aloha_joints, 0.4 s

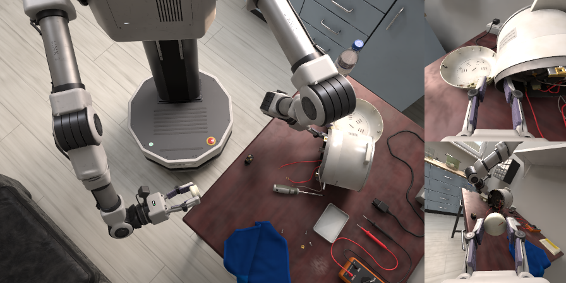R joints 80 -11 46 82 -93 6, 556 73 152, -33 94 0, 83 29 47, 43. L joints 92 22 123 45 86 24, 358 523 92, 27 86 -44, 96 -29 1, 35. Torso joints 731. Camera 736 115 1139, -32 3 -95, 6 100 1
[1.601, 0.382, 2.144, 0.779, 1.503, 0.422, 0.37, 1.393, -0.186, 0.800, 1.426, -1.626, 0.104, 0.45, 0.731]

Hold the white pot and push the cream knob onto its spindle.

[1.601, 0.448, 2.094, 0.724, 1.491, 0.365, 0.37, 1.392, -0.186, 0.798, 1.425, -1.627, 0.105, 0.35, 0.731]
